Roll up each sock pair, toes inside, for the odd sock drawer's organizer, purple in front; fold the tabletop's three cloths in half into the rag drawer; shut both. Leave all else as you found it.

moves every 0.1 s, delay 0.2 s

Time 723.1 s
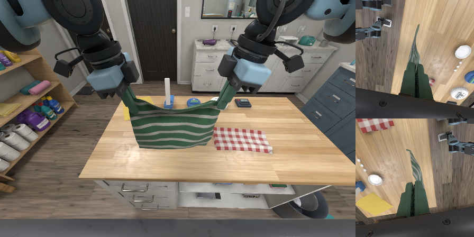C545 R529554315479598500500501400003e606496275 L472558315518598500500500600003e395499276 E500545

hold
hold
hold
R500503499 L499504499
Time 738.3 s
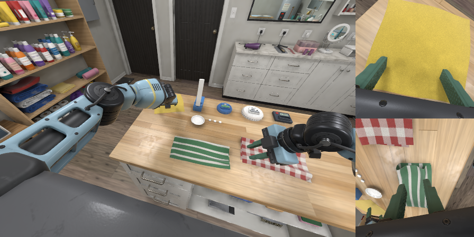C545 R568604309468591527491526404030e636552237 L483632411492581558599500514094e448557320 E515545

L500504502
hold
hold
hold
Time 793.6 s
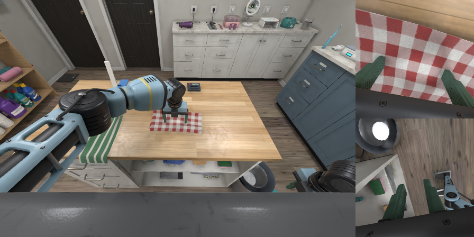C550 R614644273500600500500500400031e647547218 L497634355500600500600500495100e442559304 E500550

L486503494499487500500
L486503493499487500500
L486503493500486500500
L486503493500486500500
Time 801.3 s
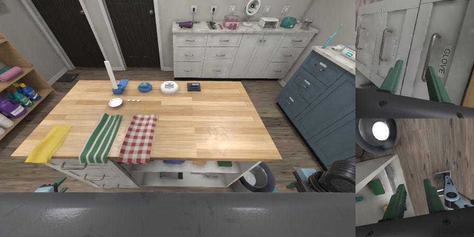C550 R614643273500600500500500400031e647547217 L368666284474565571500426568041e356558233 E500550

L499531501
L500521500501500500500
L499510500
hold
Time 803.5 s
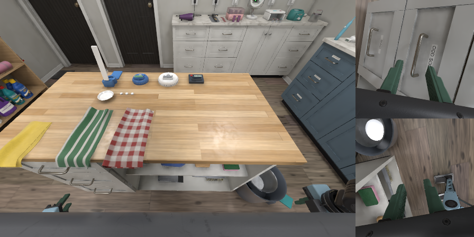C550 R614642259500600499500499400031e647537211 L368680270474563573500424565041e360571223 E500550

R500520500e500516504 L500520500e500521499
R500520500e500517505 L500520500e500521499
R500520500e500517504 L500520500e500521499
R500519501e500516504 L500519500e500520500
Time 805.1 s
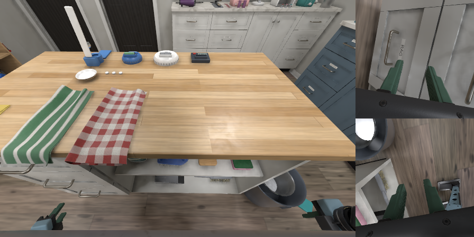C550 R614641249500600499500499400031e646530210 L368679260474563573499424565041e360571212 E500550

R500520500e499515507 L500520501501500500500e500521501
R500520500e499515507 L500520500e500521501
R500521500501500500500e499515508 L500521500e500522500
R500520500e499514509 L500520500e500520500
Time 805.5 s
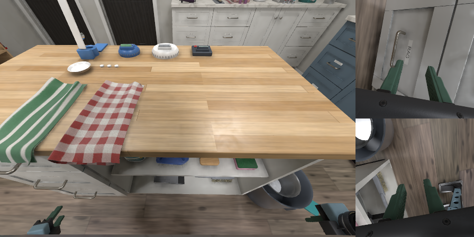C550 R614639246500600499500499400031e646527210 L368677257474563573500424565041e360570209 E500550

R500518500e499512509 L501518501e499518500
R500516501e498510509 L500515501e498516501
R500513501e497506509 L500512501e497513502
R500508500e497503508 L500509501e498510501
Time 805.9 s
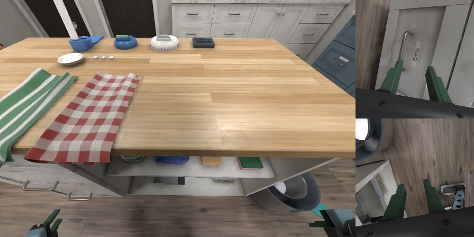C550 R614638243500600500500500400031e645522210 L368676254474563573499424565041e359568206 E500550

R500504500e498500506 Le501506498
Re500499504
L500501500
hold
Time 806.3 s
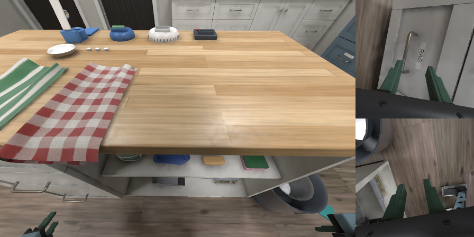C550 R614635241500600500500500400031e644517211 L368672252474562574500424565041e359565203 E500550

hold
hold
E506497
E527488
E558474
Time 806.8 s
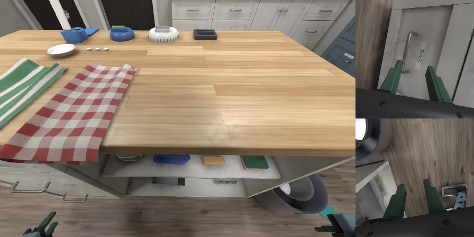C550 R614635240500600500500500400031e644517210 L368673253474563574500424565041e359565204 E500550

E592458
E619446
E633439
E634439
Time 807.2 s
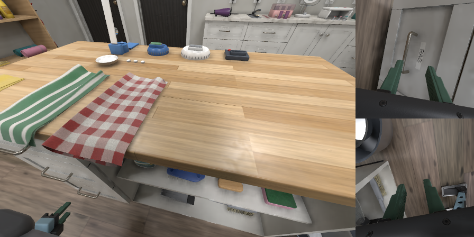C543 R612637209500600500474500403031e634519172 L378675285494563578516424563041e357567240 E515543

E620446
E591459
E555475
hold
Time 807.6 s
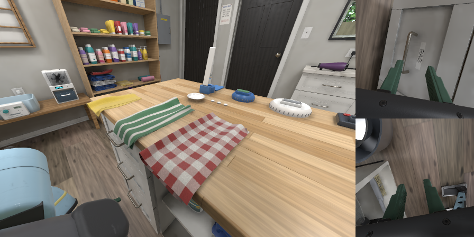C529 R585643151500600500427500432031e584525108 L426681339536563569547424544041e385573312 E547529

hold
hold
hold
hold
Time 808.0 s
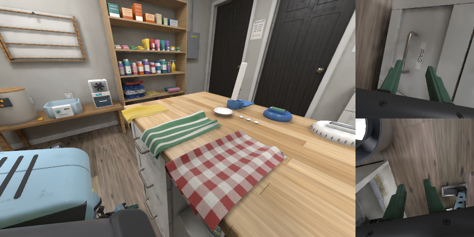C525 R574645140500600500418500443031e567526097 L442682347545563564553424538041e397575327 E555525

hold
L502503501
L504507502501500500496
L507513504
L510518505500500500495
L512521507
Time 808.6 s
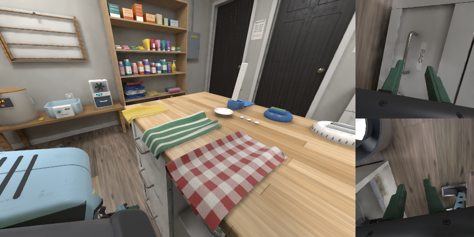C525 R574645140500600500418500443031e567526097 L444685348545562564553423537037e398578325 E555525

L513522507
L512521507500500500500
L511520508500500499496
L510517508
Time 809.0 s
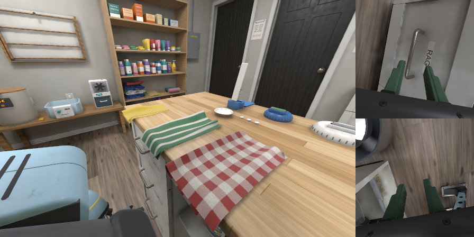C525 R574645140500600500418500443031e567526097 L450695351546562564552423537033e400587322 E555525

L509514508
L507510509
L506509509
L507509510
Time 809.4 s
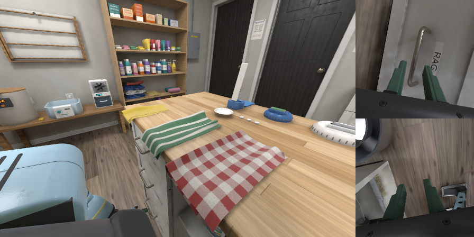C525 R574645140500600500418500443031e567526097 L453701354546561564552423537029e403593320 E555525

L507509510
L506509509
L506508508
L505506506
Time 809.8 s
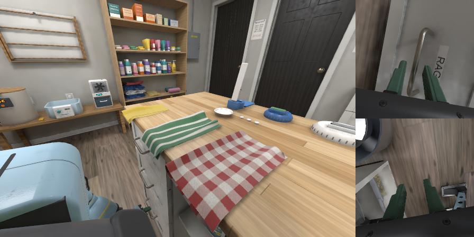C525 R574645140500600500418500443031e567526097 L456705359546561564552423537029e407598318 E555525

L503503505
L501502502
hold
hold
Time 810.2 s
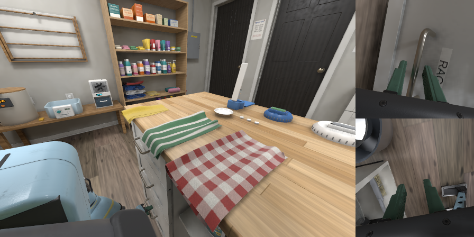C525 R574645140500600500418500443031e567526097 L458707361546562564552423537029e409600318 E555525

L500500500500500500471
hold
hold
hold
hold
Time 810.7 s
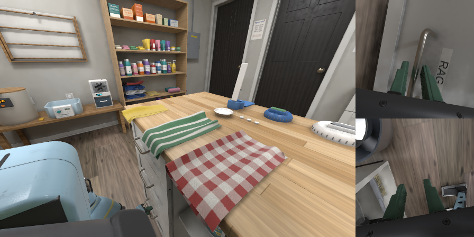C525 R574645140500600500418500443031e567526097 L458707361546561564552423537010e409600318 E555525

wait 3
L498500499
L497500498
L495500496
L493501495
L490501493
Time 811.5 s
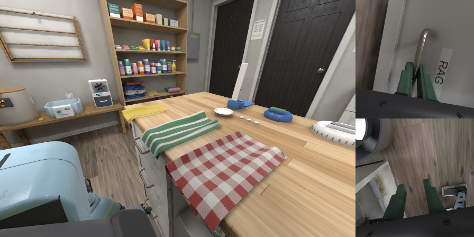C525 R574645140500600500418500443031e567526097 L457707361546561564552423537010e409600318 E555525

L487501491
L483501488
L481501486
L479501484
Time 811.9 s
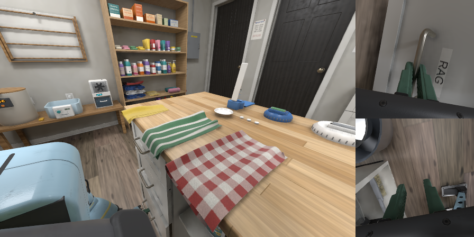C525 R574645140500600500418500443031e567526097 L454707358546561564552423537010e407599317 E555525

L477501483
L476502482e493496497
L476502482
L476502482
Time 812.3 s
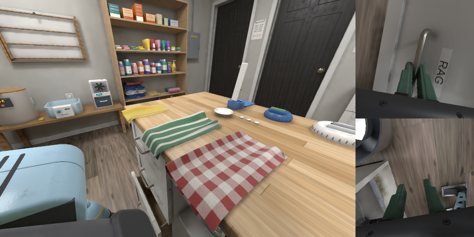C525 R574645140500600500418500443031e567526097 L445707352546561564552423537010e403597315 E555525

L476502481
L475502481
L476503481
L476503481
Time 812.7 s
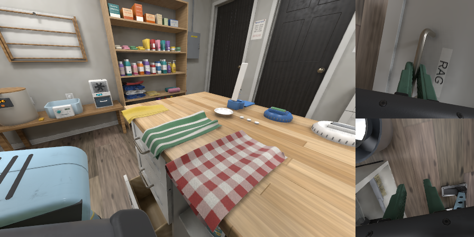C525 R574645140500600500418500443031e567526097 L435707346546561564551422537010e400596314 E555525

L478503482
L486503488
L495503494
L499503497
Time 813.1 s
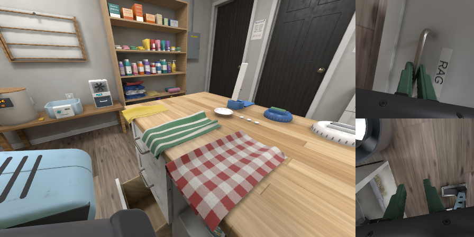C525 R574645140500600500418500443031e567526097 L425706338546561564551422536010e396596310 E555525

hold
L498503496
L490503490
L481503484
L475504480
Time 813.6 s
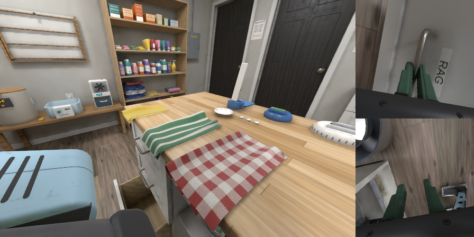C525 R574645140500600500418500443031e567526097 L424706338546561564551422537010e396596310 E555525

L475504480
L476504480
L476504480
L476504480
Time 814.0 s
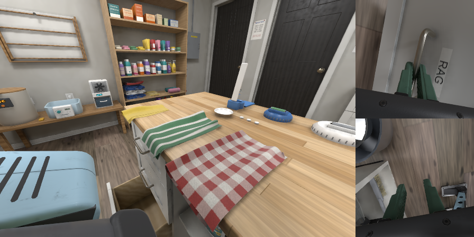C525 R574645140500600500418500443031e567526097 L415706332547561564551422536010e394596307 E555525

L476505480
L476505480
L476505480
L477505480
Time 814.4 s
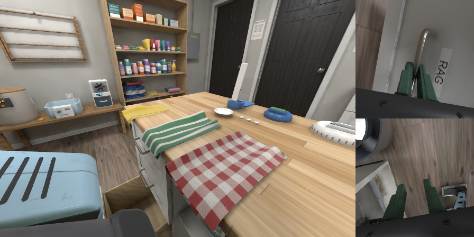C525 R574645140500600500418500443031e567526097 L404706324547560565551422536010e391598300 E555525

L477505480
L476505479
L477506479
L477506479
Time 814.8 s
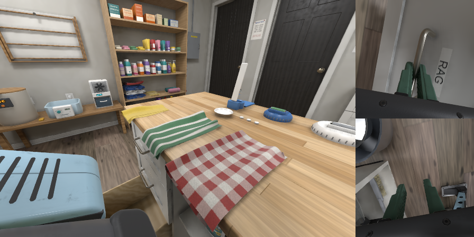C525 R574645140500600500418500443031e567526097 L394706317547560565551422536010e389600294 E555525

L478506480
R500499500 L480506481
L484506484
L489506487
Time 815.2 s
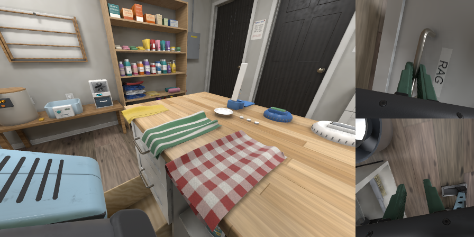C525 R574645140500600500418500443031e567526097 L384706310547560565551422536010e389604285 E555525

L493506490
hold
hold
hold
